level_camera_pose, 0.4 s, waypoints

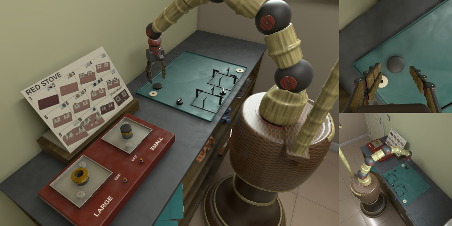R -87 740 1132, 0 100 0, 89 0 46, 73. Base. Camera 816, -1 67 74, 100 2 0
R478685533500600500589500546073 B500500500

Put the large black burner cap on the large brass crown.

R478697533
